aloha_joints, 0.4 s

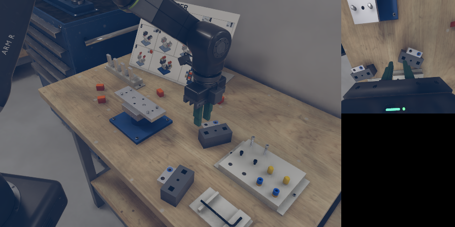R joints 44 50 78 1 53 -96, 414 -426 906, 0 1 -100, 79 -61 -1, 26. Torso joints 494. Base. Camera -166 -437 1386, 77 13 -63, 16 -99 -1
[0.762, 0.868, 1.358, 0.011, 0.922, -1.682, 0.24, 0.494, 0.000, 0.000, 0.000]

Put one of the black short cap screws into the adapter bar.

[0.903, 0.995, 1.182, 0.005, 0.969, -1.819, 0.24, 0.494, 0.000, 0.000, 0.000]
